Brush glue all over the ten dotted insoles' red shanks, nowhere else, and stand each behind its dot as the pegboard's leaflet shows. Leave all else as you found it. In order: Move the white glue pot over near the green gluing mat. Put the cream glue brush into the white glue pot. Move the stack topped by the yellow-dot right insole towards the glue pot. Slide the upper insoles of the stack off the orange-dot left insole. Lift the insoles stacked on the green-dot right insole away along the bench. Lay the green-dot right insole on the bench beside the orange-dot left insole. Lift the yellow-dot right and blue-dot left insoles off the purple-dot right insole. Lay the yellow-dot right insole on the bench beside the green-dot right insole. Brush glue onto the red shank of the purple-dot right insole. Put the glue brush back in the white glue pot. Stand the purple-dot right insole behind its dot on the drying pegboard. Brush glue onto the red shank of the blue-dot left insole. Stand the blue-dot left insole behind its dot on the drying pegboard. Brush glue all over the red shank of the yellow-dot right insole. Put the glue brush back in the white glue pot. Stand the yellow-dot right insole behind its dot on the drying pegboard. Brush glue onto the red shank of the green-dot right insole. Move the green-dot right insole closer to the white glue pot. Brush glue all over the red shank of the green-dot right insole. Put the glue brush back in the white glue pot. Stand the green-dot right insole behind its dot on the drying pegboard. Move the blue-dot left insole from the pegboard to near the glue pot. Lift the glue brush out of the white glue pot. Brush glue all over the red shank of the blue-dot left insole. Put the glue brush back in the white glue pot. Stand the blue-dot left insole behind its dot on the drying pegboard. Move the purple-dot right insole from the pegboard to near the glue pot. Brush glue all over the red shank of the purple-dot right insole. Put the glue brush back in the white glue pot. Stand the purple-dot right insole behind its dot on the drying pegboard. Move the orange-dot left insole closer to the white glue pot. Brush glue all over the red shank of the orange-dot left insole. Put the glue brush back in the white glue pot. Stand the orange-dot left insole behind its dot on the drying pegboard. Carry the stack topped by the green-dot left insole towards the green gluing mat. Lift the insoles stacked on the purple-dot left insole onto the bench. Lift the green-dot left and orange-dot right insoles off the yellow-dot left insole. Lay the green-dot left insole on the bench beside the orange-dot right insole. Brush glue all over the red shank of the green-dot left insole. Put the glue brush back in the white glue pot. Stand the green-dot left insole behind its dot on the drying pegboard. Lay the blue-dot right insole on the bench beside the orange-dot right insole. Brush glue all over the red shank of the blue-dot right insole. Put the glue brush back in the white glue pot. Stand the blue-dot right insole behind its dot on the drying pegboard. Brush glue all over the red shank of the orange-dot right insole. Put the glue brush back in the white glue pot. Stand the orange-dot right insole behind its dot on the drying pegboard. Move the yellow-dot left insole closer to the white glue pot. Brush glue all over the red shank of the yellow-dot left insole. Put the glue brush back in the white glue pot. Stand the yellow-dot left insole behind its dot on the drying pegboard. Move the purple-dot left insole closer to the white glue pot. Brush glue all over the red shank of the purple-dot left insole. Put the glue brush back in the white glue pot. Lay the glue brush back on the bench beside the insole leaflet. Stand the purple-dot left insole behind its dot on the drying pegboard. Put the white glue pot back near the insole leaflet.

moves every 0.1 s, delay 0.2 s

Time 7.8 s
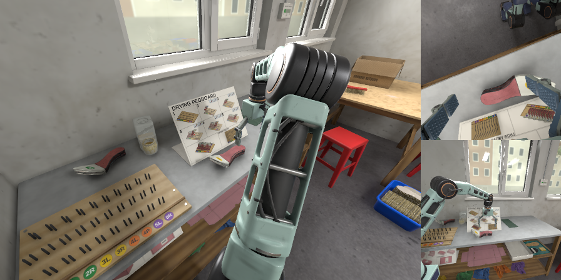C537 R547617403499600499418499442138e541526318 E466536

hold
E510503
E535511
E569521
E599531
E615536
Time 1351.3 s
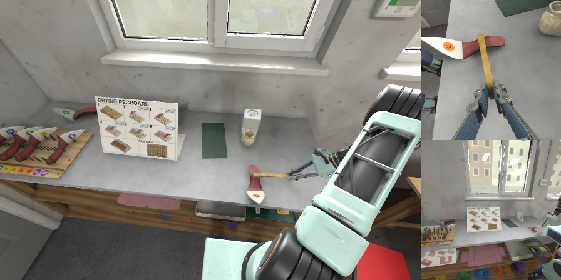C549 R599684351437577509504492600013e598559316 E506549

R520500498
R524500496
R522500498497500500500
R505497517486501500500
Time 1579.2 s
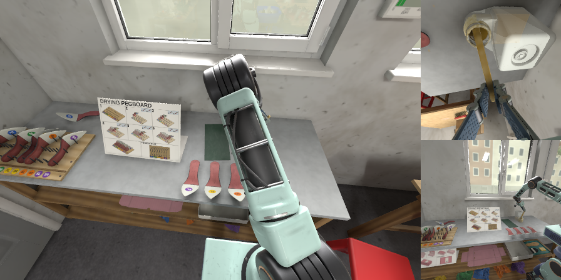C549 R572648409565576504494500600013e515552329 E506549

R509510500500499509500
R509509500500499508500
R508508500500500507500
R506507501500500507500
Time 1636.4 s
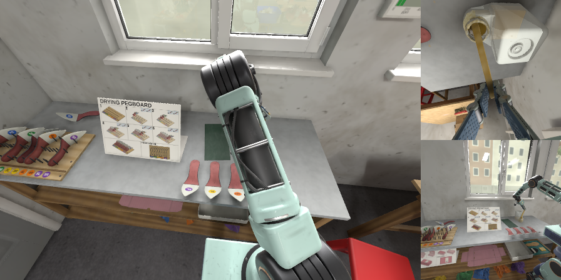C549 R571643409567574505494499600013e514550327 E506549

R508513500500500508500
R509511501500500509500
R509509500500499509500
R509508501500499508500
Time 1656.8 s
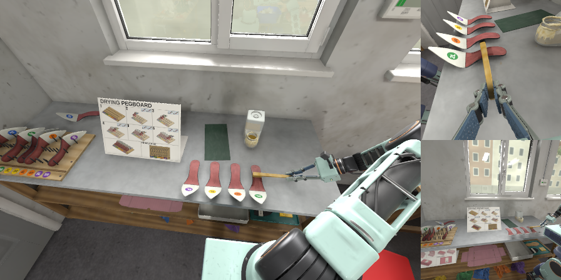C549 R598685351423563511507492599013e614571305 E506549

R515501499500500499500
R528501497
R534500496
R530500497
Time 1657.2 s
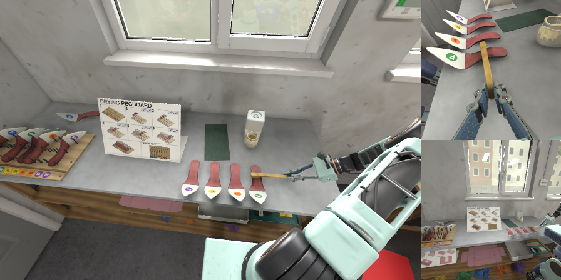C549 R598685351424564511507492599013e613570306 E506549

R505498500
R478497502
R465498503
R465500503
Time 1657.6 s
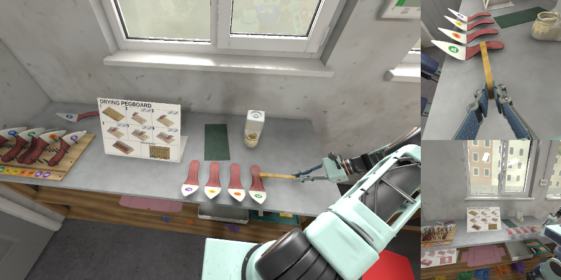C549 R604685351424564511507492599013e615575304 E506549

R481502502
R499502501500500499500
R516501499
R527500497
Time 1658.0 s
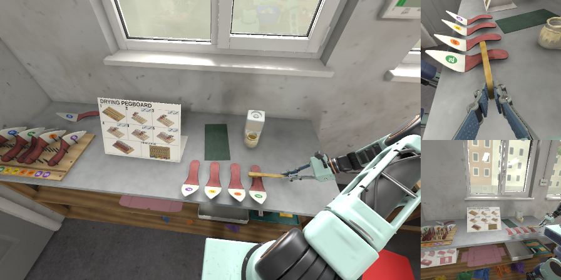C549 R593685351424564511507492599013e612568306 E506549

R534500496
R531500497499500499500
R505499500
R477497502
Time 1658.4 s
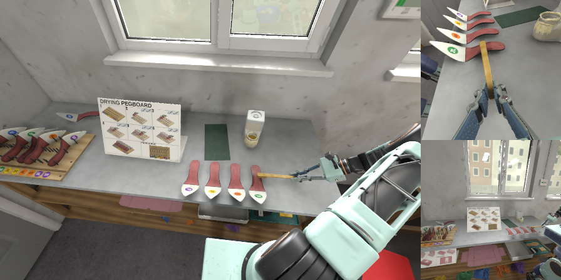C549 R603685351424565510507492599013e615573305 E506549

R464497504
R466500503
R480502502
R498502501500500500500
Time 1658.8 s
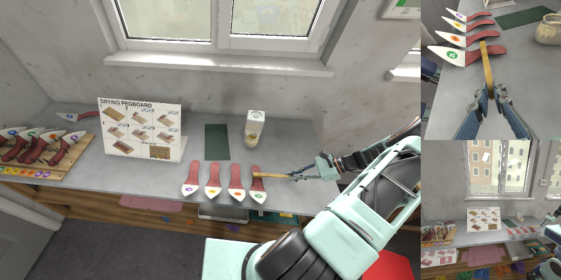C549 R596685351425566510507492599013e613569306 E506549

R516501498
R528501497
R533500497
R530500497500500499500
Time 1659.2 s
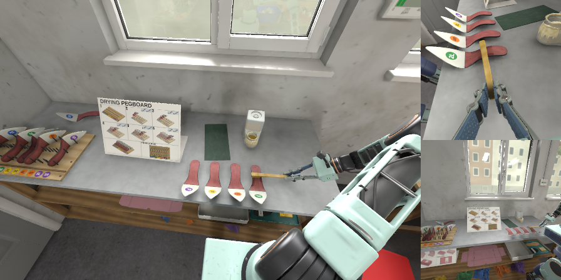C549 R598685351426566510507492599013e612568306 E506549

R505498499
R478497502
R464498504
R466500503
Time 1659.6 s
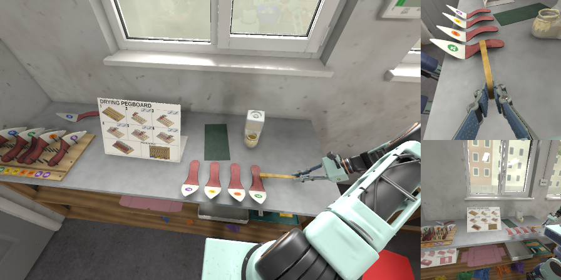C549 R604685351426566510507492599013e614572305 E506549

R480501502
R498502501500500500500
R516501499
R528501497500500499500
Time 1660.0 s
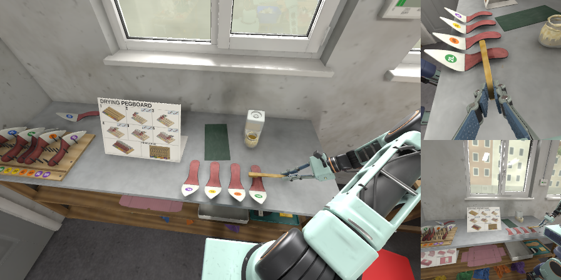C549 R593685351426567510507492599013e611566307 E506549

R533500498
R530500497502500499500
R507500484511500499500
R483500472518501498500
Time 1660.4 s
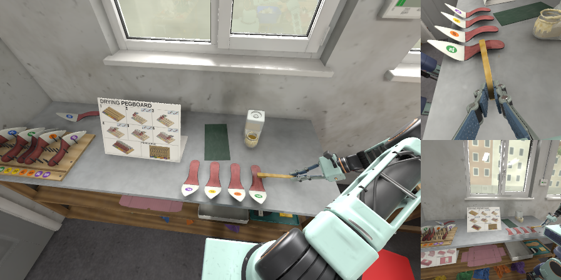C549 R603685351427567510506492599013e613570306 E506549

R482498478514501498500
R493498492
hold
hold
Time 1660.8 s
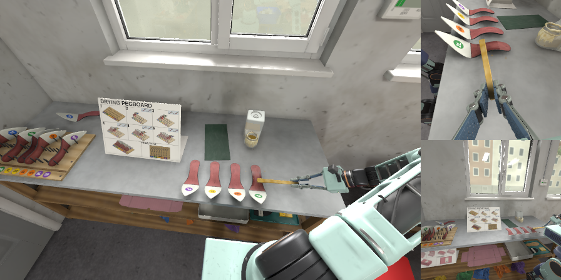C549 R602685343429566524507473596013e618564295 E506549

R488504488497500500500
R476508479495500500500
R472506485496500500500
R477503496
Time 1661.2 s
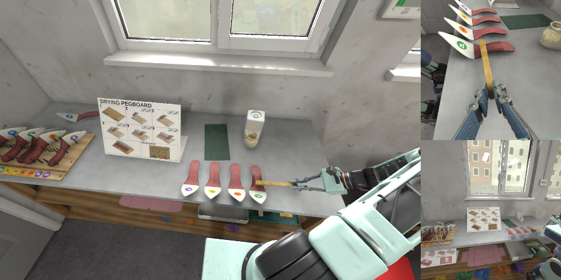C549 R598686339428566521507476597013e617563295 E506549

R487502501499499499500
R499502500
R510501499
R518501498
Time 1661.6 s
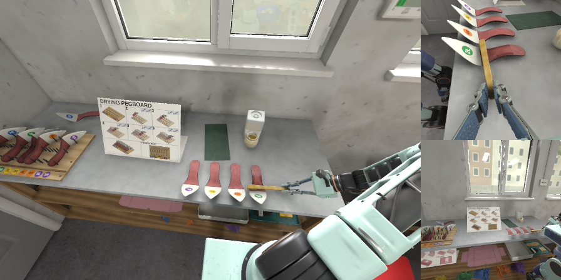C549 R591688337429568519506479598013e616560296 E506549

R522500498
R520499498500501499500
R503498499
R486497501
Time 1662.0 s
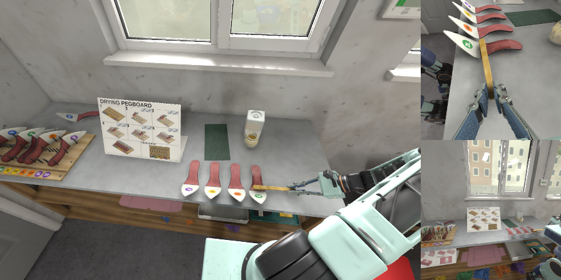C549 R598688336429568519506479598013e617562295 E506549

R477498502
R478500502
R487502501
R499502501
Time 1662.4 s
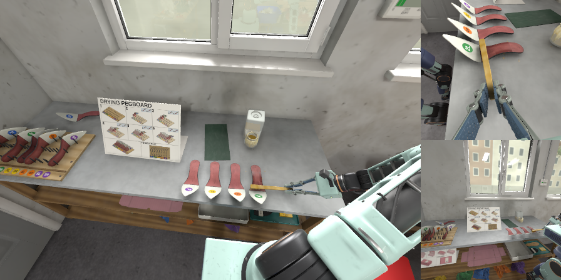C549 R593687336430569520506479597013e616560295 E506549

R511501499500500500500
R518501498500500499500
R521501498
R519500498500500499500
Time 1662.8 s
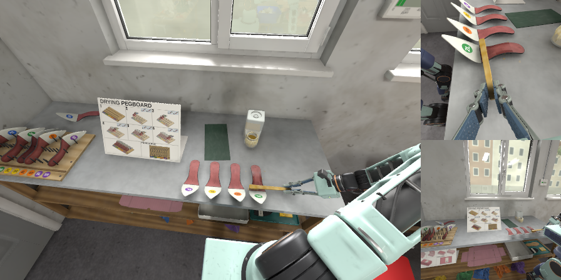C549 R594688336430569520506479598013e616560296 E506549

R504498499
R486496501e498492497
R477498503
R479500502
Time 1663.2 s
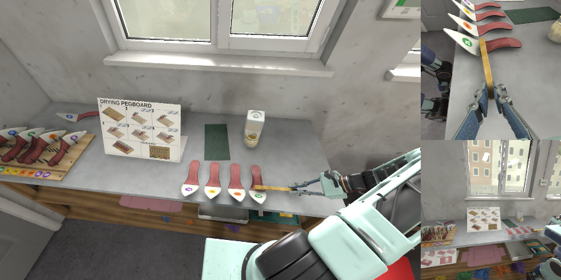C549 R597688336431569520506478597013e617561295 E506549

R488502501
R499502500500500500500
R510501499
R518500498500500499500
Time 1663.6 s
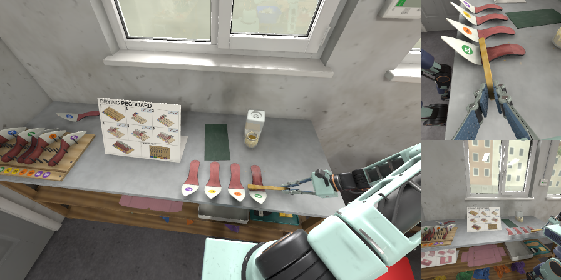C549 R591688337431570520506479597013e615558295 E506549

R521500498
R519501498
R503499500
R486497501
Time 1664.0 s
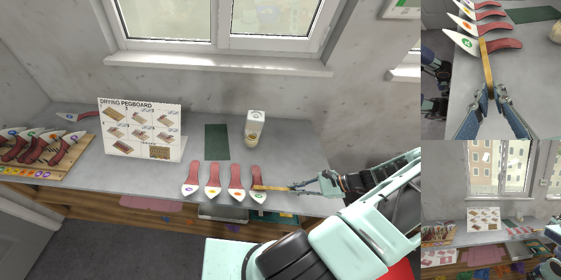C549 R598688336432570520506478597013e617560294 E506549

R477497502
R477500502
R488502502500500500500
R500502501500501499500
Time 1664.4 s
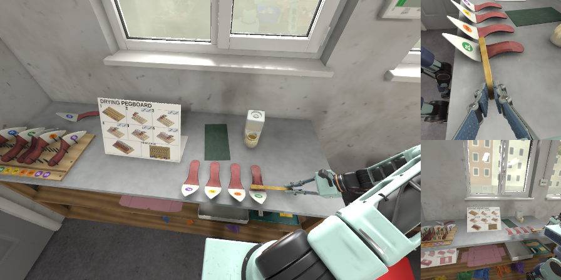C549 R594687336432570520506478597013e616558294 E506549

R510501499
R518500498
R520500498
R518500498500500499500
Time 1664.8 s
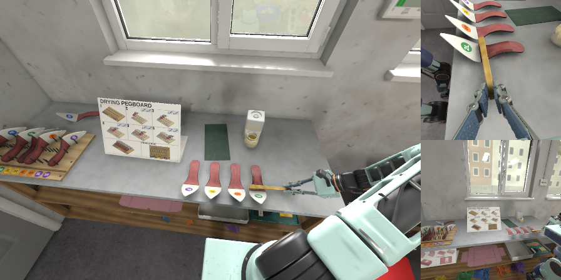C549 R593688336432571520506478597013e615558295 E506549

R511500498
hold
R500501500
hold
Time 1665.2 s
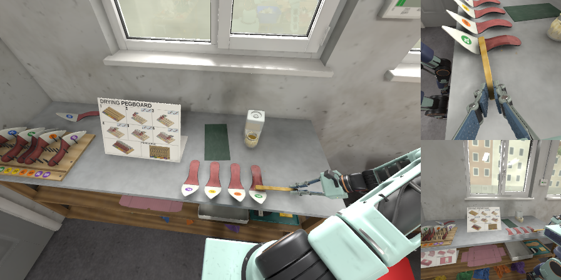C549 R600688336433572520506478597013e616559294 E506549

hold
hold
R510499501498500501500
R518498502496501501500
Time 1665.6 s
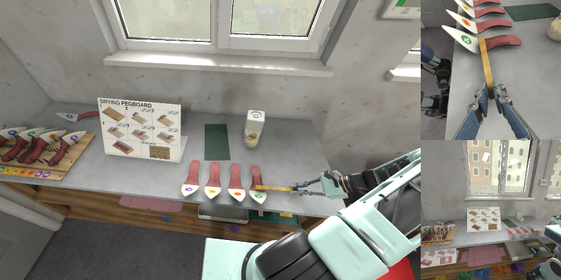C549 R600688336433571520506478597013e617560294 E506549

R505499502497501501500
R487501502
R488502502500500499500
R499502501
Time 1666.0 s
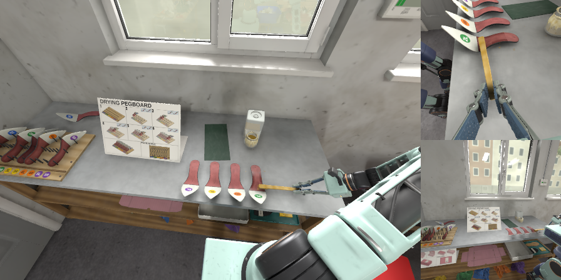C549 R602688337432571518507482598013e616561295 E506549

R510501499
R518500498
R522500498500500499500
R519500497
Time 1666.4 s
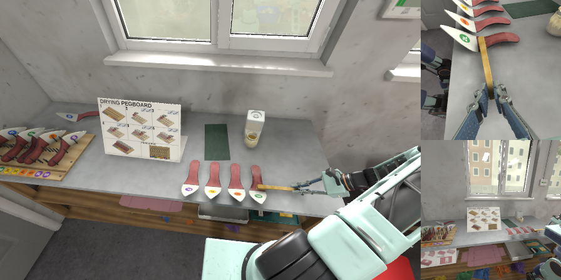C549 R603688337433572518507482598013e616561296 E506549

R503498499
R486497502
R477498503
R478501502
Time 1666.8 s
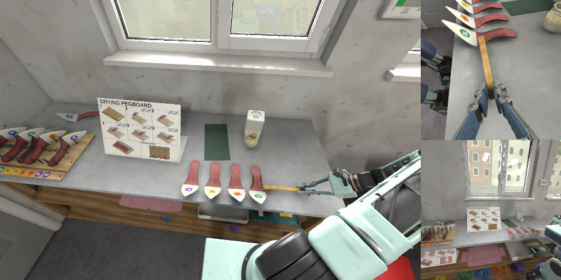C549 R607688336433572518507482598013e617563295 E506549

R488502501500500500500
R499502500
R510501499500500499500
R518500498
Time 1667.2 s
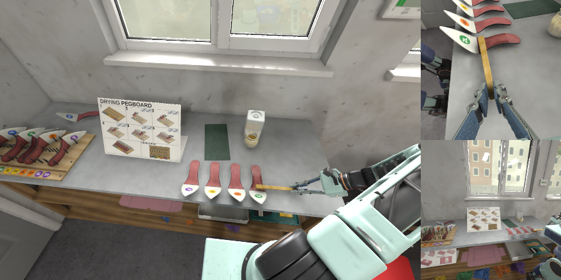C549 R600688337434573518507482598013e615560296 E506549

R522500498
R519500498500501499500
R503498499
R486496501
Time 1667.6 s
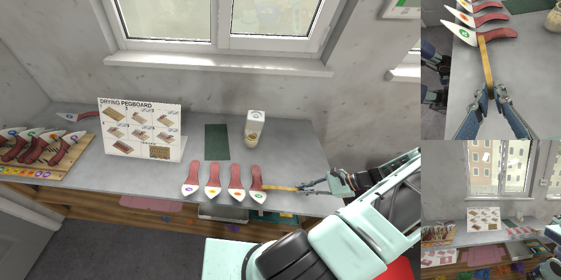C549 R608688336434573518507482598013e616562296 E506549

R477498503
R478501503
R488502501
R499502500
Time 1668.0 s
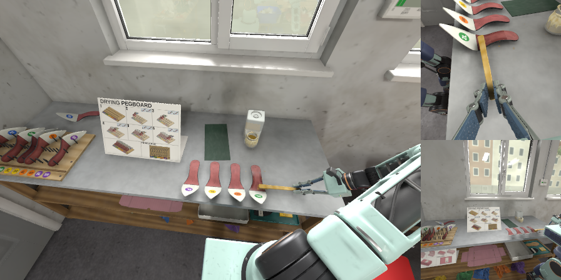C549 R602687337435574518507482598013e615559296 E506549

R510501499
R518500498499500499500
R522500497
R519500498
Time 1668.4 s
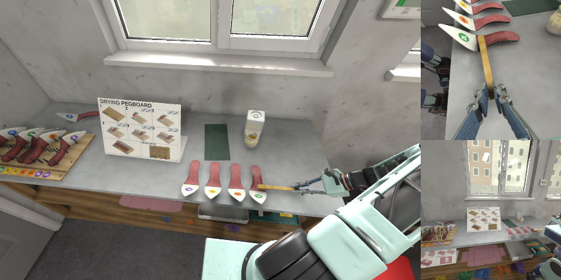C549 R603688337435574518507482598013e615559296 E506549

R503499500
R486497502
R477498503
R478500502
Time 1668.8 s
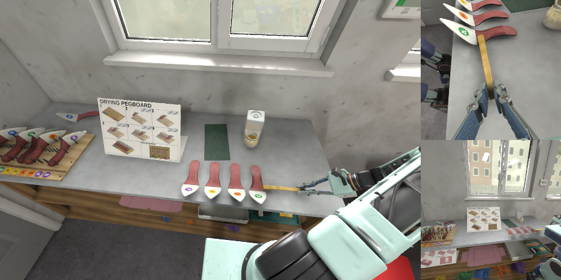C549 R607688336436574518507483598013e616561296 E506549

R488502501
R499502500500500499500
R510501499
R518500498
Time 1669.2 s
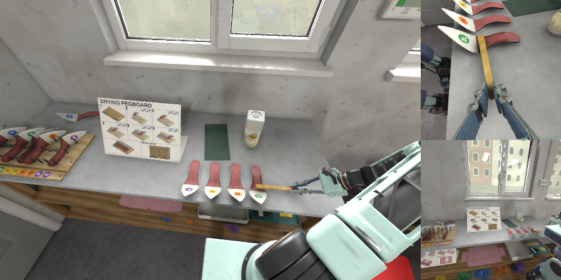C549 R600688337436575518507483598013e614558297 E506549

R522501496
R520500498501500499500
R504493509506500499500
R488487522508500499500
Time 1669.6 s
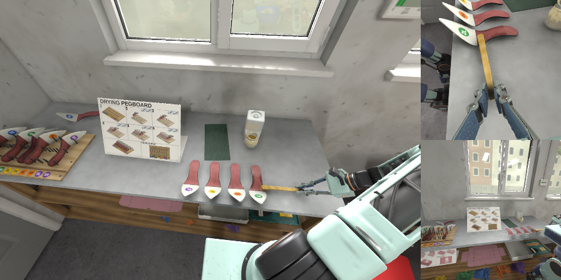C549 R607688336437575518507483598013e615560296 E506549

R481487530499501499500
R483491531489500501500
R489496519490500501500
hold
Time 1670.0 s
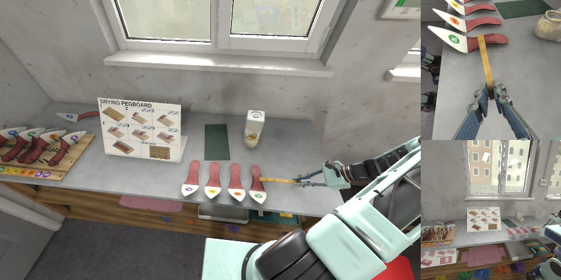C549 R603683346438576519507481598013e613557297 E506549

R501500499
hold
R498500503497500501500
R492500516483500501500
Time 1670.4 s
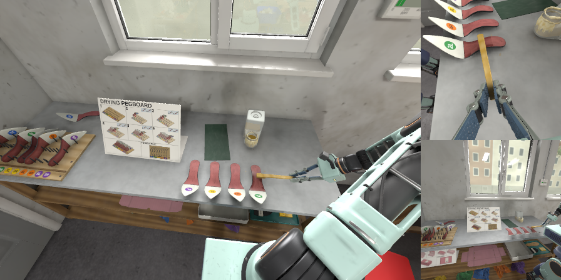C549 R602683349437576515507487599013e609557303 E506549

R487500529471499501500
R489503526476499500500
R496504514489500499500
R502503510496500500500
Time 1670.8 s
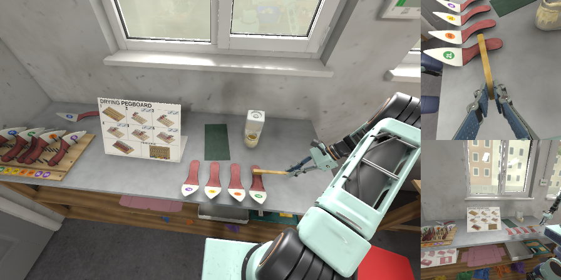C549 R598683356436577493506515599013e603563314 E506549

R503504516498500500500
R508505519498500499500
R512504517
R510503515
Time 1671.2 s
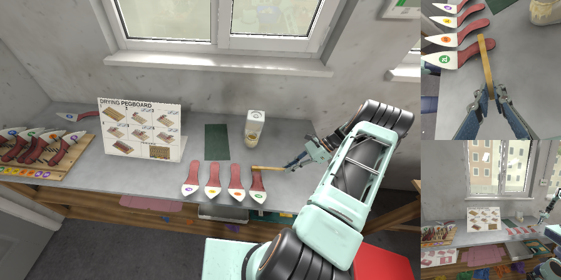C549 R599685363437577487506522597013e599572321 E506549

R505503514
R502503513
R501502510501500499500
R496496495
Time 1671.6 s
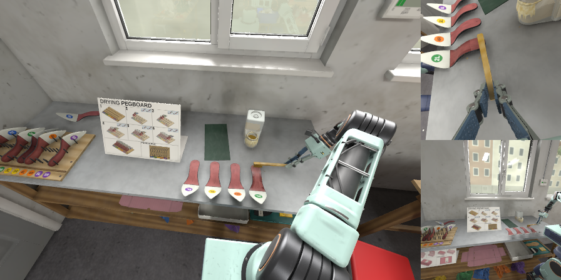C549 R602686369437577486506522597013e599581324 E506549

R491489477
R489489465503501500500
R489493463504500500500
R493499480
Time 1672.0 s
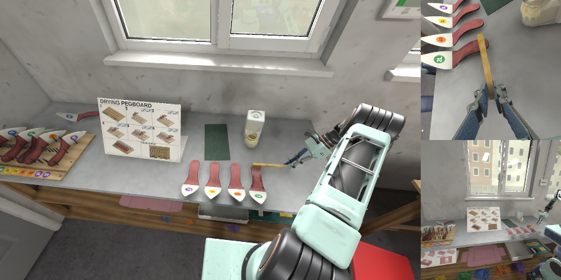C549 R600684365438578488507521598013e599576323 E506549

R498503501498499500500
R501506514496499500500
R504505518496500499500
R509504518498500499500
